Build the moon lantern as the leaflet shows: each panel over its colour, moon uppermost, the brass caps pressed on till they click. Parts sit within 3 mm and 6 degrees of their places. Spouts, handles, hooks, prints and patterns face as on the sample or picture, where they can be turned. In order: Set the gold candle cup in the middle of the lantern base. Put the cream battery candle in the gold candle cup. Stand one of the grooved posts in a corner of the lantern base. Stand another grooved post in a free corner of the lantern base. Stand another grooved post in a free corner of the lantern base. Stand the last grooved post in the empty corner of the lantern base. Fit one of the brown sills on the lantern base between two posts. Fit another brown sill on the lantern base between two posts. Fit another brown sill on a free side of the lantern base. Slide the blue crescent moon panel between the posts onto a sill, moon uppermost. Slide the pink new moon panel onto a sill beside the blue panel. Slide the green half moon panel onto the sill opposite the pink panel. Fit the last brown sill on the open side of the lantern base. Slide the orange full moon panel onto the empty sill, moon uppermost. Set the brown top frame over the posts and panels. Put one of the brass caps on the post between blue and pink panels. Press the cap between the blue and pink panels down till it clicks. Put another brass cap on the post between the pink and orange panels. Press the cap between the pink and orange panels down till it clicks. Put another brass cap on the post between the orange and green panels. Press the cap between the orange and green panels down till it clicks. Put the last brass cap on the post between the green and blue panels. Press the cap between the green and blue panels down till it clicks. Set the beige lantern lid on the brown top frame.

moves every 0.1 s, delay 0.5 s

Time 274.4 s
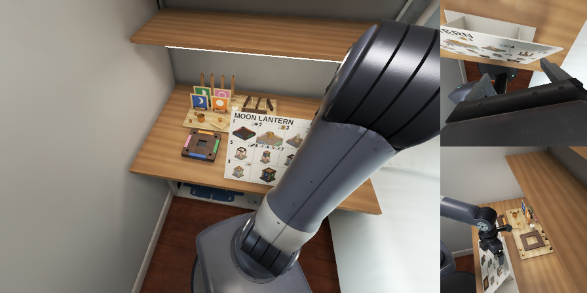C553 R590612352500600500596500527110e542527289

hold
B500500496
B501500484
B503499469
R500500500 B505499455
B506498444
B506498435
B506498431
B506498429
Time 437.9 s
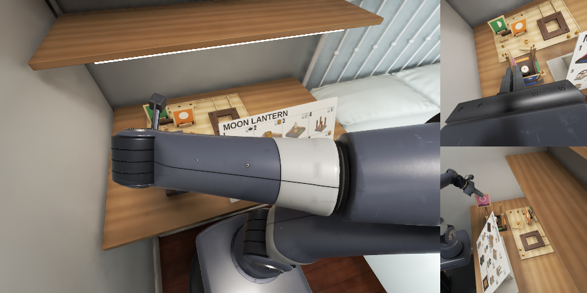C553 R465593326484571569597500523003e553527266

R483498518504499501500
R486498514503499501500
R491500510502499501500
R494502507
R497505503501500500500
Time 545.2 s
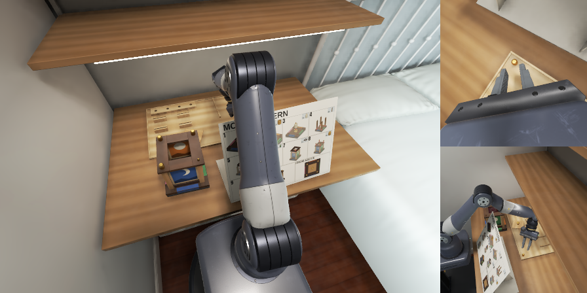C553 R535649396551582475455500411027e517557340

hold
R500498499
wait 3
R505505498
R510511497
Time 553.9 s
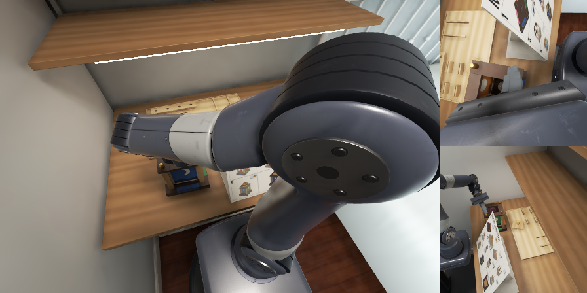C553 R487615331546581536562500422000e523524275

hold
hold
R502510501
R502507500
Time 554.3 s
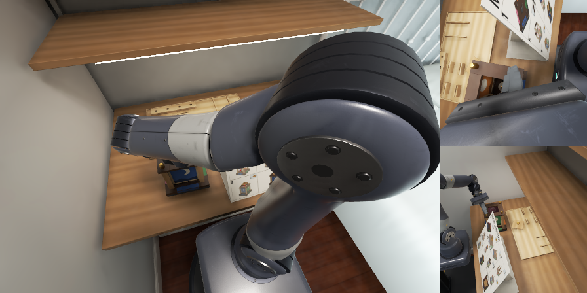C552 R487615331546581537562501422000e522524276

R502504500
R501500500
R501492501
R500483502499499501538
R497478505498496502500
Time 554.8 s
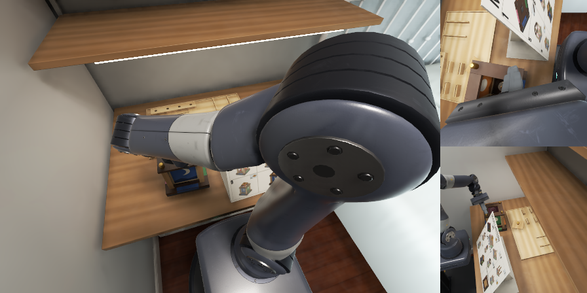C552 R487615331546581536562500422000e523524275

R494479511495494503500
R489487522494493504500
R484497533494492504500
R480506542494492503500
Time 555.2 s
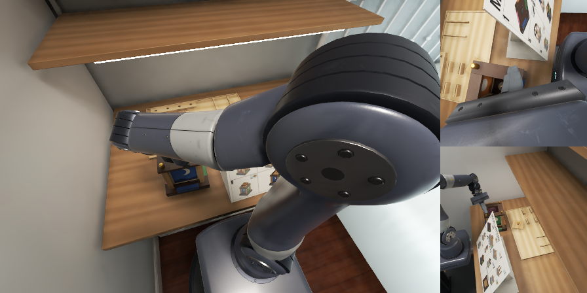C553 R487613331545582535562500422000e524524274

R479512545494492503500
R479516547495493504500
R481518545496494504500
R484526543497494504500
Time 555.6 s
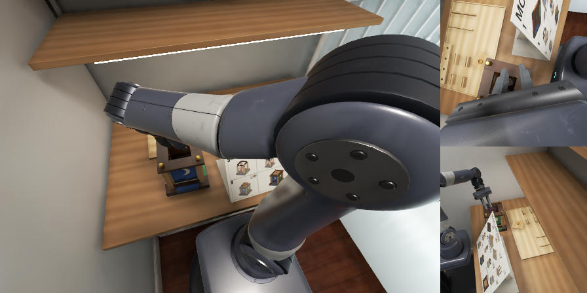C552 R483606338538586533569497428030e526524274

R488533538498494503500
R493540532499495503500
R497544526499495503500
R499544521499495503500
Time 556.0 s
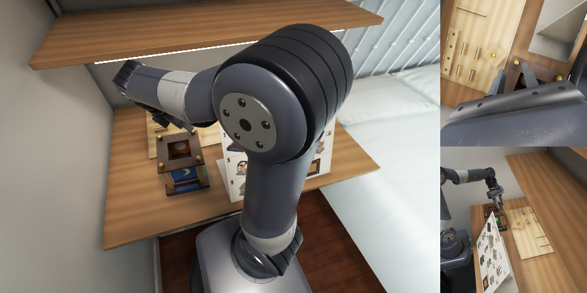C553 R474611358530591529577495436038e515526285

R501539516500496502500
R502530512500497502500
R502520507500498501500
R501510503
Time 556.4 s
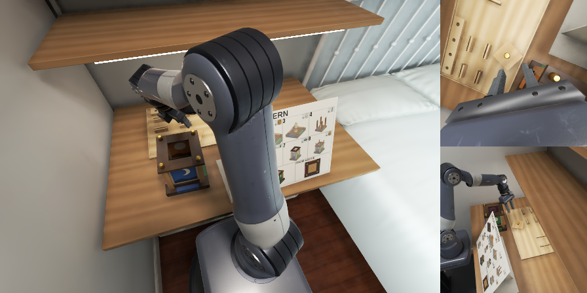C553 R469627374523593528582496443038e505532299

R501503500500499500500
hold
hold
R502505502500500501500
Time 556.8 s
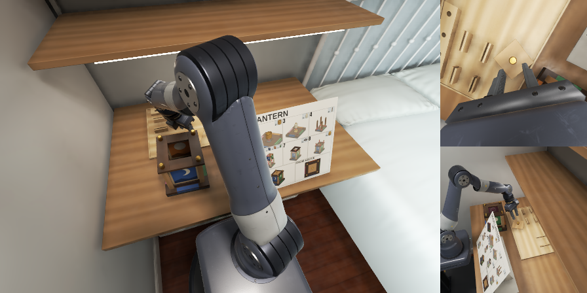C553 R469642381519594528585498448038e500538309

R504512505501501501500
R506519506501501501500
R506522507501500501500
R505520507501500501500
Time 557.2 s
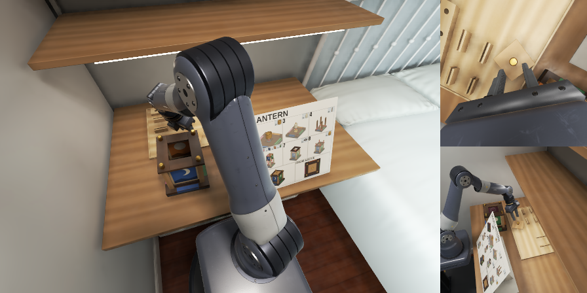C553 R469644381519594528586498449038e499539311

R504514505
R502507502
R501502500
hold
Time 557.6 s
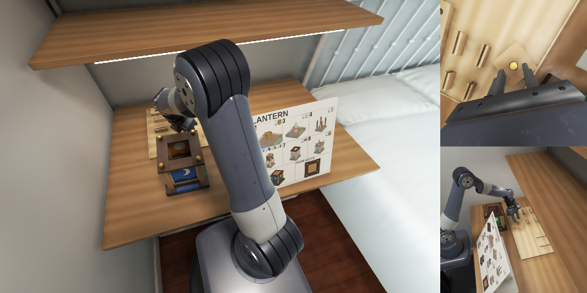C553 R471650383518594529585499448038e498541313

R501499499500500500462
hold
hold
hold
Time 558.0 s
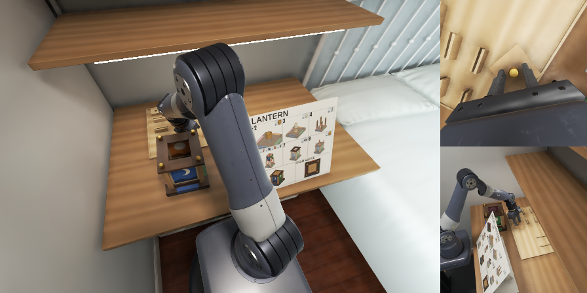C553 R472656385518594529585500448038e497544317

hold
hold
hold
hold
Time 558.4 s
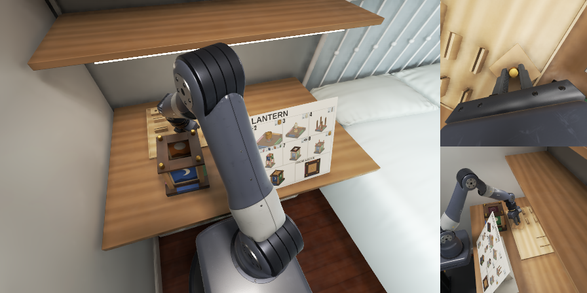C553 R472656385518594529585500448021e497544317

R501491499
R500481499
R500470499500499500500
R499461498
R498454494500498500500
R497453490500497500500
R495451487500497500500
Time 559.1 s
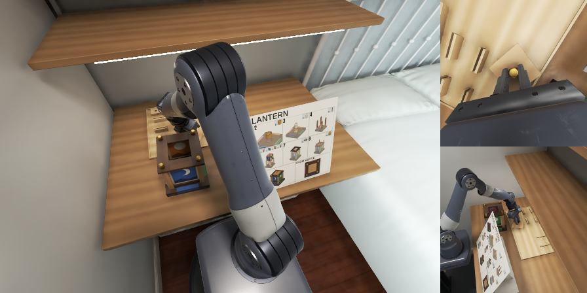C553 R472653385518594529585500448021e498543317

R494453484500496499500
R495455479500495499500
R496458474500494500500
R497466466500492501500
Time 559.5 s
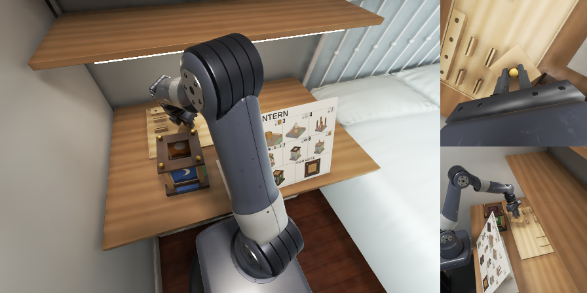C553 R471636383517594529587500450021e502537309

R499475458500490500500
R501487454500489500500
R501497452500489501500
R503504455499489501500
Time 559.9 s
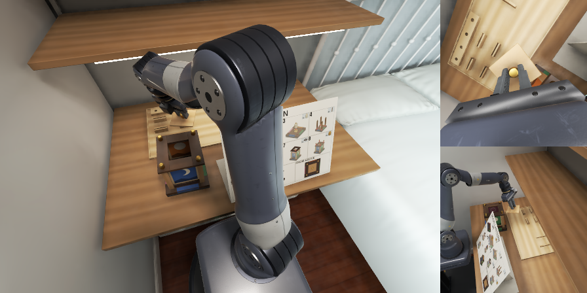C553 R468616375516594531590499456021e508531298

R504506462499491500500
R504506473499493499500
R503505482499495500500
R502503490
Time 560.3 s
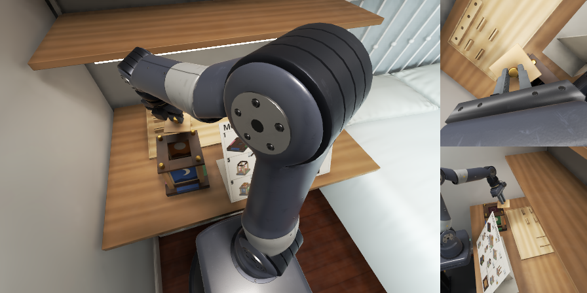C553 R467607357510594533596500471021e517526284

hold
hold
hold
R501501500501500501500
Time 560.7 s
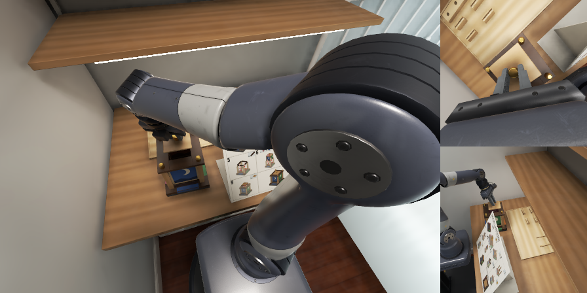C553 R469610342506594534599500483021e526524275

R502502500502500503500
R502503500503500505500
R502504499504501506500
R501504499503501505500
